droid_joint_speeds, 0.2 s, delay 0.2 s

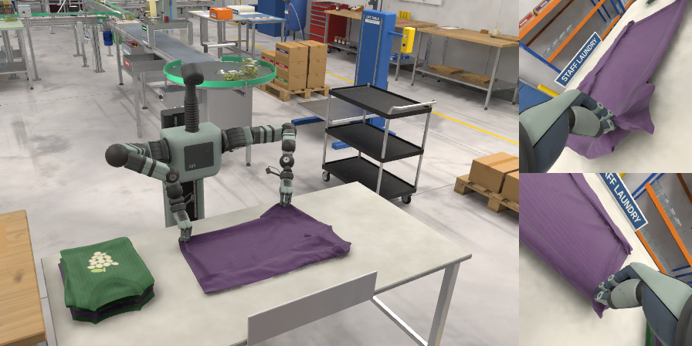R joints 122 43 51 133 59 28 -9, 437 -191 845, -4 -1 -100, 100 1 -4, 0, tips 12 34 105, 18 43 106, 4 42 105, -11 38 102. L joints 124 91 57 130 50 5 -72, 411 288 870, 1 -15 -99, -93 37 -7, 0, tips 10 -33 105, 18 -39 105, 3 -41 106, -11 -38 102. Torso joints 656. Base. Camera 1994 -744 1925, -78 45 -43, 49 87 2

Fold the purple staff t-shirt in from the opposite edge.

[0.05, -0.05, 0.05, -0.32, -0.02, -0.35, -0.20, 1.00, 0.000, 0.000, 0.000, 0.000, 0.000, 0.000, 0.000, 0.000, 0.000, 0.000, 0.000, 0.000, 0.05, -0.64, 0.04, -0.42, 0.14, -0.10, 0.38, 1.00, 0.000, 0.000, 0.000, 0.000, 0.000, 0.000, 0.000, 0.000, 0.000, 0.000, 0.000, 0.000, 0.000, 0.000, 0.000, 0.00]
